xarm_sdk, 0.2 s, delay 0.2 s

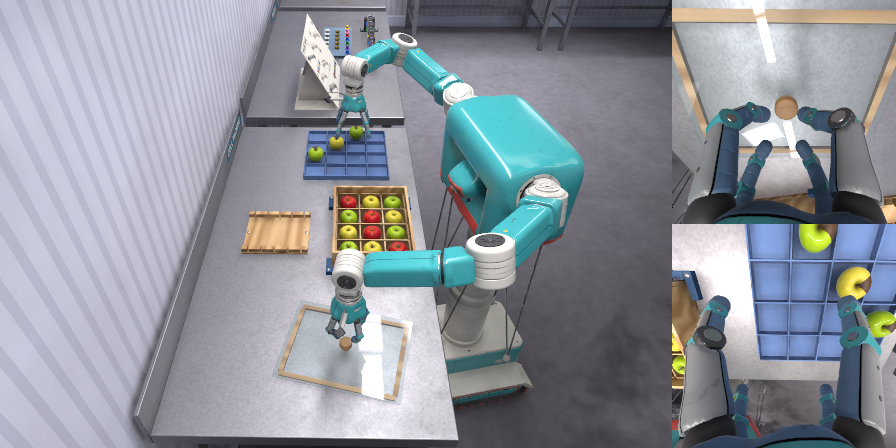R 382 -369 176, 1 1 -100, -84 -55 -1, 126, tips 0 -73 123, 73 0 123, 0 73 123, -73 0 123. L 565 386 81, 0 -1 -100, 94 34 0, 42, tips 0 28 123, 28 0 123, 0 -28 123, -28 0 123. Base. Camera 730 1081 1067, -14 -73 -67, -98 20 0
right.set_servo_cartesian([381.8, -368.7, 176.3, -179.2, 0.3, -56.8])
right.set_gripper_position(850)
right.move_thumb(0.0, -72.9, 123.0)
right.move_index(73.1, 0.0, 123.4)
right.move_middle(0.0, 72.9, 123.4)
right.move_ring(-73.2, 0.0, 123.5)
left.set_servo_cartesian([565.3, 385.8, 81.2, -179.9, 0.5, 110.1])
left.set_gripper_position(282)
left.move_thumb(0.0, 27.7, 123.2)
left.move_index(27.6, 0.0, 123.0)
left.move_middle(0.0, -27.6, 123.0)
left.move_ring(-27.6, 0.0, 123.0)
base.move(0.0, 0.0, 0.0)

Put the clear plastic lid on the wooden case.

right.set_servo_cartesian([381.8, -368.7, 176.3, -179.2, 0.3, -56.9])
right.move_thumb(0.0, -73.3, 122.7)
right.move_index(72.1, 0.0, 123.3)
right.move_middle(0.0, 71.9, 123.3)
right.move_ring(-73.1, 0.0, 123.5)
left.set_servo_cartesian([570.6, 390.1, 59.8, -179.9, 0.5, 110.1])
left.set_gripper_position(283)
left.move_thumb(0.0, 27.3, 123.2)
left.move_index(27.8, 0.0, 123.5)
left.move_middle(0.0, -28.1, 123.5)
left.move_ring(-27.8, 0.0, 123.5)
base.move(0.2, 0.0, 0.0)
